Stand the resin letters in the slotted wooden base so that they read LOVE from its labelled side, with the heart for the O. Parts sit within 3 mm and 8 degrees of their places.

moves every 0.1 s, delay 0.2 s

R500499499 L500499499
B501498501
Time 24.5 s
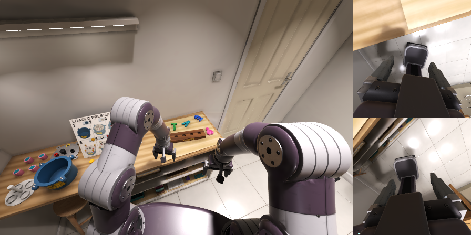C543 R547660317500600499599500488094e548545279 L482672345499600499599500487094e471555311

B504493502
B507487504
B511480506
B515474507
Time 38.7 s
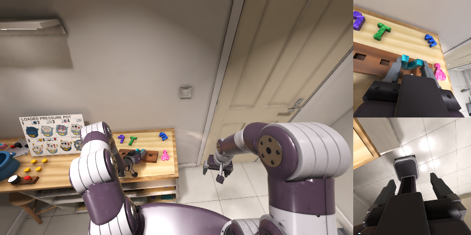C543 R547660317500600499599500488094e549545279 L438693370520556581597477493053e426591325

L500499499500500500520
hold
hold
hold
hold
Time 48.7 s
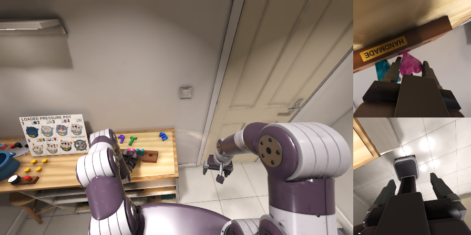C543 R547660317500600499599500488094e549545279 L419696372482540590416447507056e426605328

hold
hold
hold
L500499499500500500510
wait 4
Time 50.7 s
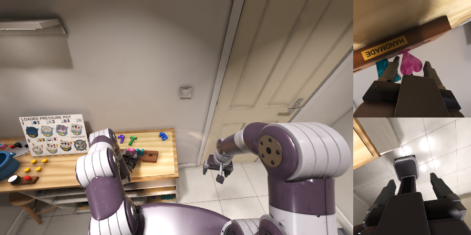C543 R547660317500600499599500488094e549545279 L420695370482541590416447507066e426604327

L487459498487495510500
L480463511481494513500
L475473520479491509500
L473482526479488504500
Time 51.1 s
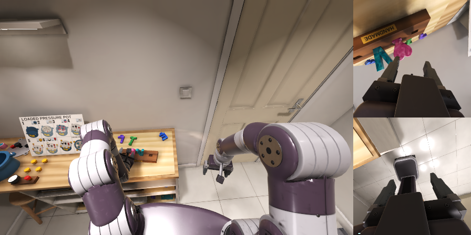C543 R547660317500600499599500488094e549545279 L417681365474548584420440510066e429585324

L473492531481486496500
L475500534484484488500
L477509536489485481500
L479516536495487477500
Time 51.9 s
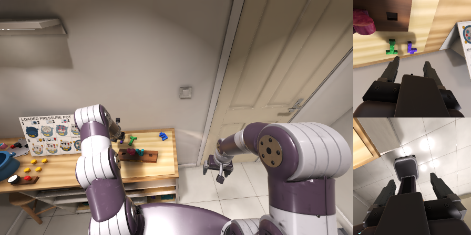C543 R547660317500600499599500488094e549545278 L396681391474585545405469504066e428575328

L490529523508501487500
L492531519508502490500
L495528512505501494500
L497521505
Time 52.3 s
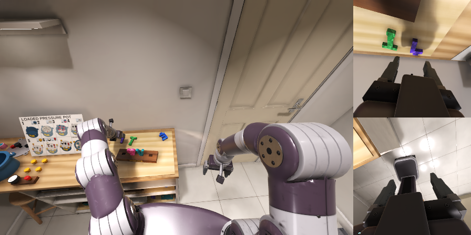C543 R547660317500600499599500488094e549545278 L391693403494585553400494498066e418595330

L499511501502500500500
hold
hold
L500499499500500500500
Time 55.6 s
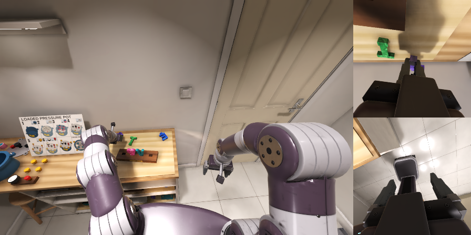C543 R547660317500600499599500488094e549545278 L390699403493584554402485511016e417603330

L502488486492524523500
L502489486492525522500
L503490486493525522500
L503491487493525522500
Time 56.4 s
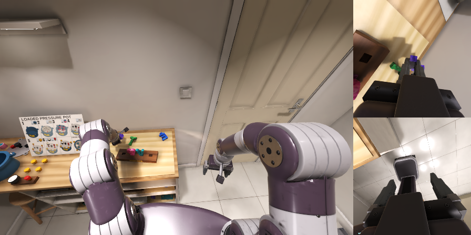C543 R547660317500600499599500488094e549545278 L391690393473583549464444574016e426589325

L503493488496526520500
L504493488496526519500
L504493489496526519500
L504494489496526519500
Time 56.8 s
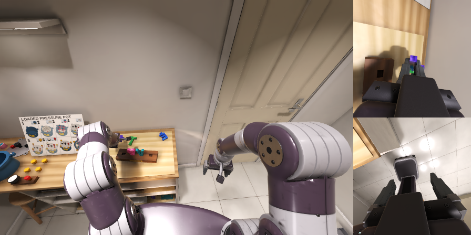C543 R547660317500600499599500488094e549544279 L392687388469577556513446583016e428586320

L504495489497527519500
L505495488498528519500
L506495487498528518500
L506496487499528517500
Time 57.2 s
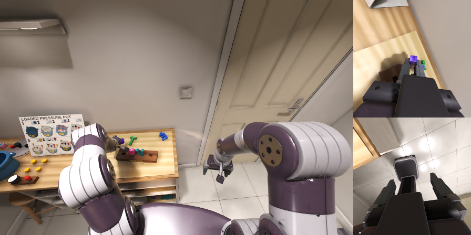C543 R547660317500600499599500488094e549544279 L394685383472571564560460570016e428584315

L507497487501528517500
L508498486502528516500
L508500485503528515500
L509503486505528513500
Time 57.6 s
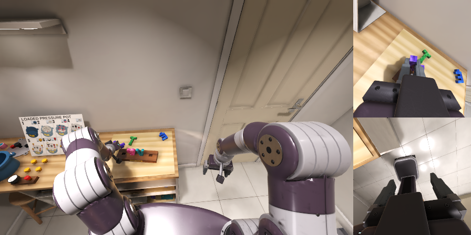C543 R547660317500600499599500488094e549544279 L397684378484565574591481536016e424584310

L509506488505525510500
L506510493504517506500
L504512497502508503500
L502507499501503501500
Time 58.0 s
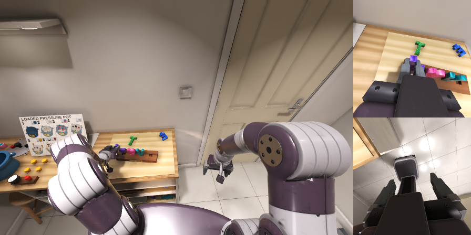C543 R547660317500600499599500488094e549544279 L400686373504559581600497497016e417587306

hold
hold
hold
L501500500
L500501500
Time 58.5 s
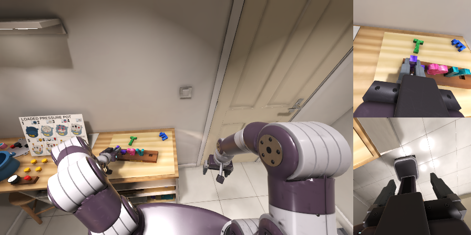C543 R547660317500600499599500488094e549544279 L401689372507558581600499492016e415591306

L500502500
L500503500500499501500
L500503499
L501503499
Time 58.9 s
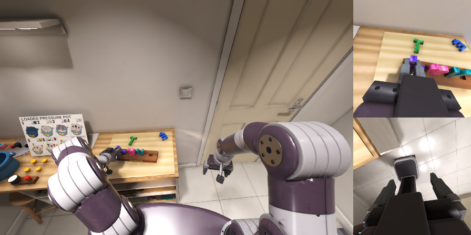C543 R547660317500600499599500488094e549544279 L401690373507558581600499492016e414592307

L501504499
L501504499
L501504498
L501504499
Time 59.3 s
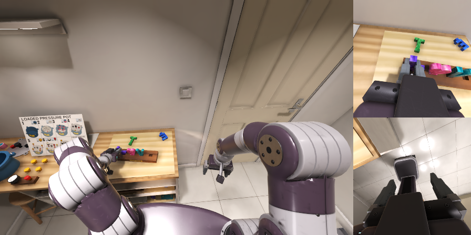C543 R547660317500600499599500488094e549544279 L400692373506558581600500493016e414594307

L501504499
L501504499
L500504499
L500503499
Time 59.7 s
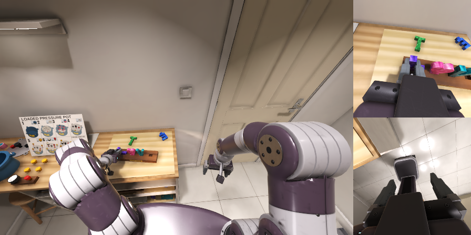C543 R547660317500600499599500488094e549544279 L401694373506558581600500493016e414596308

L501499499
hold
hold
hold
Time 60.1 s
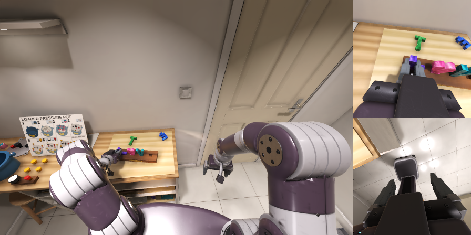C543 R547660317500600499599500488094e549544279 L400695373506557582600500493016e413597308

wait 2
L501499499500500500540
L500499499499500500540
L500499499499500500540
L501498499500500500518
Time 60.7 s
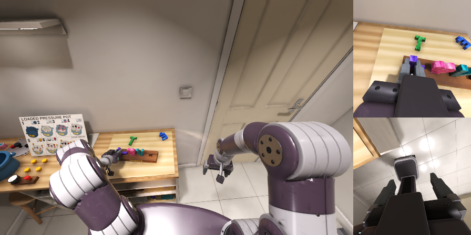C543 R547660317500600499599500488094e549544279 L401695373506558582600500493017e414597308

hold
hold
hold
hold
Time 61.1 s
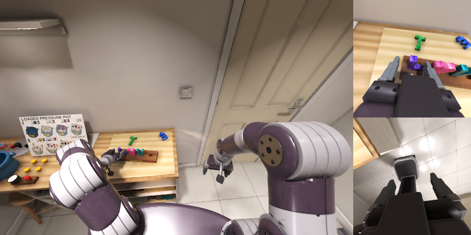C543 R547660317500600499599500488094e549544279 L400695373506558581600499493066e414597308

L500493491501500500500
L501486484501501501500
L509476485499504504500
L519468491496509509500
L528472500493515516500
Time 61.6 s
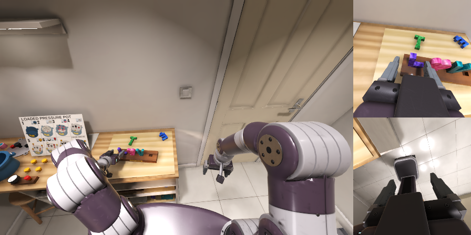C543 R547660317500600499599500488094e549544279 L400692369506558581600500492066e414594305

L533479509492520521500
L533486515492523523500
L531491516493524523500
L530494516494524523500
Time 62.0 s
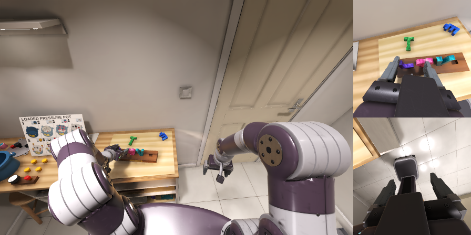C543 R547660317500600499599500488094e549544279 L412681370509568573591524467066e423580304

L530495516494524523500
L530497517495524523500
L529498518496524523500
L529500518496523523500
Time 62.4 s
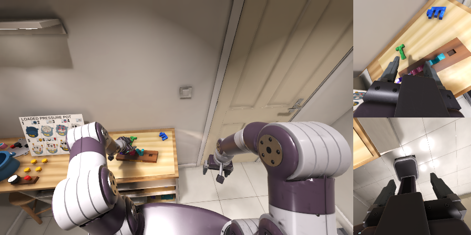C543 R547660317500600499599500488094e549544279 L425679377508577563560547435066e435575308

L529502518496523523500
L529503519496523523500
L529504520497522523500
L530506521497522523500
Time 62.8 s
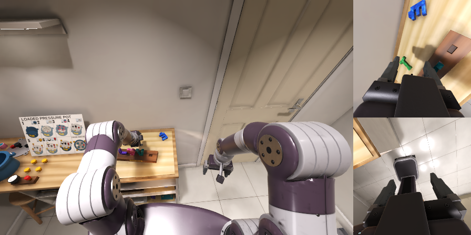C543 R547660317500600499599500488094e549544279 L438680386500583556513555418066e445576311

L530507521496522524500
L529508522496521524500
L529510522496520523500
L528512522496518523500
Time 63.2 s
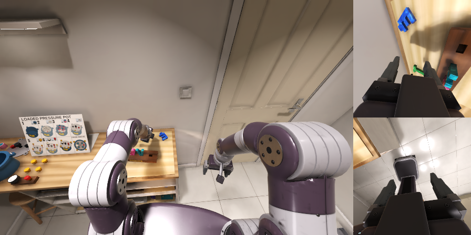C543 R547660317500600499599500488094e549544279 L451683396488584553465546419066e455582318

L527514522495516522500
L527517522495515521500
L525519520496514520500
L522521517497512516500
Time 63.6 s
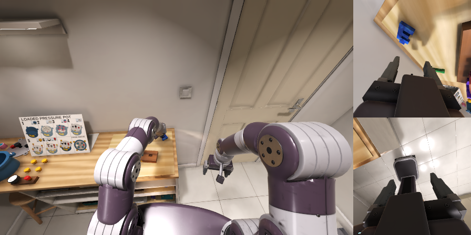C543 R547660317500600500599500488094e548544279 L463689406473581551431521430066e468590328

L518523514497510512500
L512520510499506507500
L506516505500502503500
L502509501
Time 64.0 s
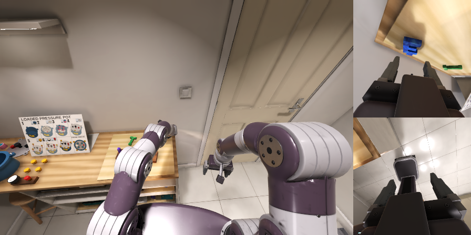C543 R547660317500600499599500488094e548544278 L472699414464577552418500443066e477605335

hold
hold
hold
hold
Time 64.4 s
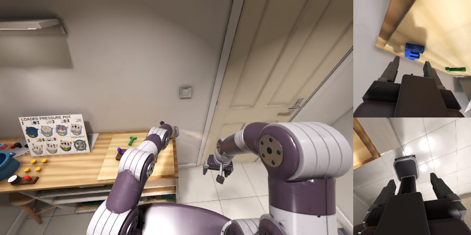C543 R547660317500600499599500488094e548544278 L473702415463576553417499444066e479611336

L498499500
hold
hold
hold
L500506498
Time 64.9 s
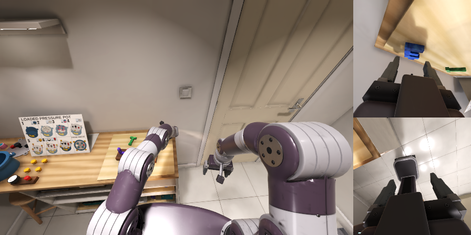C543 R547660317500600499599500488094e548544278 L473702415463577553418499443066e479611336

L500513498
L500515499
L500514499
L500511499
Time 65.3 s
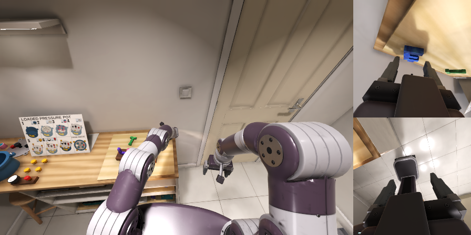C543 R547660317500600499599500488094e548544278 L473705415463577553418499443066e479614336

L500508499
hold
L500500499
hold
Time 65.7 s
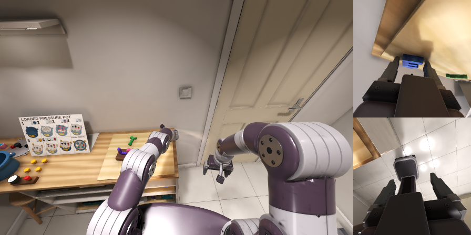C543 R547660317500600499599500488094e548544278 L473711415463577553418499443066e479619336

hold
L499499499500500500460
L499499499500500500460
L500499498500500500460
L500499498500500500490
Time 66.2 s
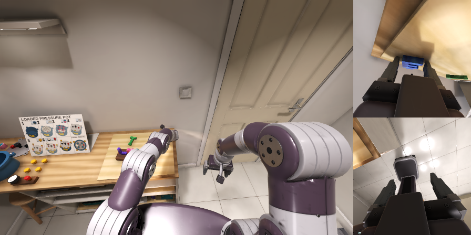C543 R547660317500600499599500488094e548544278 L473711415463577553417499443059e479619336

L500499499500500500490
L500499499500500500490
hold
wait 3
L499489499
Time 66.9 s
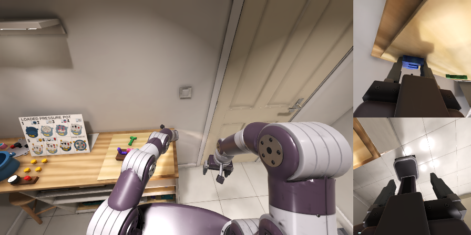C543 R547660317500600499599500488094e548544278 L473711415463577553418499443049e479619336

L499479497501500498500
L497473492502498493500
L496471487502494488500
L495474482500490480500
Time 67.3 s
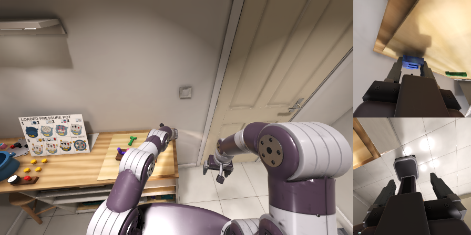C543 R547660317500600499599500488094e548544278 L473706414465577553418502443049e479614335

L494478478498486474500
L494483478497483472500
L495486479498481472500
L495487480501479473500
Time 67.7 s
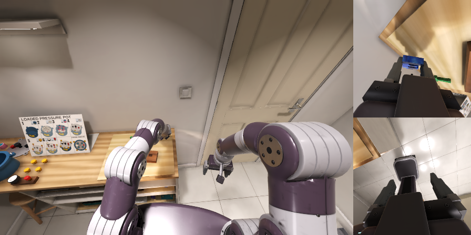C543 R547660317500600499599500488094e548544279 L471695406483586549433526430049e472596332

L494487481503478475500
L494489481504478477500
L494490481504478478500
L493491481504477477500
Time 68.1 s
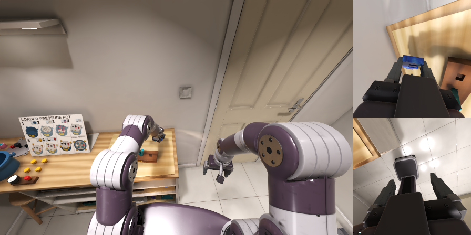C543 R547660317500600499599500488094e549544278 L468690398502587549473547416049e464585328

L493491481503475477500
L493492481502475477500
L492493481502475477500e490492488
L492494481501476477500e491494488
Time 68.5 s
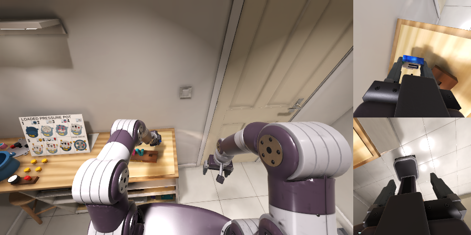C543 R547660317500600499599500488094e549544279 L466686390512582556523553418049e458582319

L492494480501476477500e491495489
Re500499501 L492495481501475477500e492495492
L491496481501475477500
L490497480501474477500
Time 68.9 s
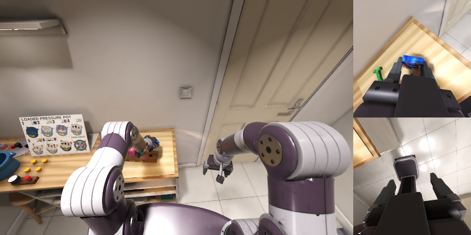C543 R547660317500600499599500488094e549545279 L462684381517575563568537437049e454579314

L489499479502474478500
L489502479503475482500
L489505482503477486500
L491510488502484491500
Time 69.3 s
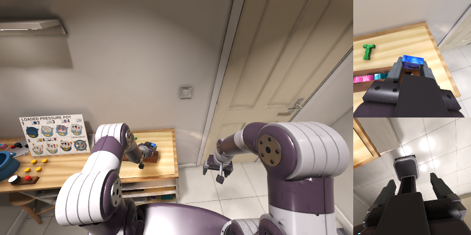C543 R547660317500600499599500488094e549545279 L457684373515568572595510471049e451578311

L495513494502492496500
L498508497501497499500
hold
L500499499
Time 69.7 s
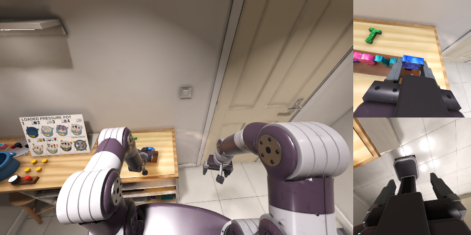C543 R547660317500600499599500488094e549545279 L454688369508565576600499491049e451583311

hold
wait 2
L501499499
L502499499
hold
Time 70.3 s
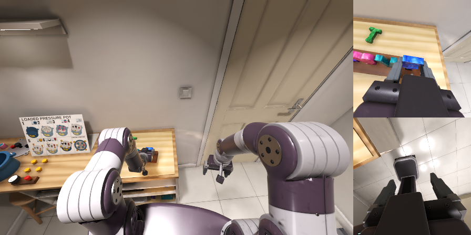C543 R547660317500600499599500488094e549545279 L454688369507565576600499491049e451583311

hold
hold
L499500499
L498502499
L497503499
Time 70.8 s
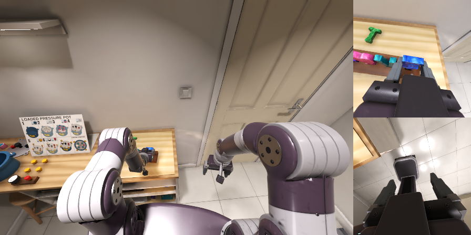C543 R547660317500600499599500488094e549545279 L454689369507565576600499491049e451583311

L497503499501499500500
L499504499
L500504498
L500504498
